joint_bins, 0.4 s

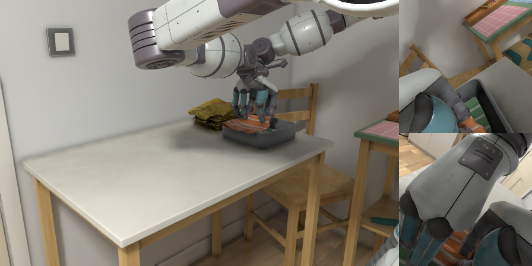R joints 92 70 -102 95 123 -50 -78, 594 -380 92, 0 0 -100, 12 99 0, 0, tips 22 51 151, 30 71 154, 6 69 152. L joints 86 0 -97 84 79 -45 -14, 510 -371 93, 1 0 -100, 12 99 0, 0, tips 21 -50 152, 30 -70 154, 6 -70 153. Torso joints 526. Camera -117 753 439, 61 -73 -30, -77 -64 0

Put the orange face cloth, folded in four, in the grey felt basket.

124 128 129 125 130 128 123 0 128 128 128 128 128 128 128 128 128 126 125 127 123 127 129 126 0 128 128 128 128 128 128 128 128 128 128
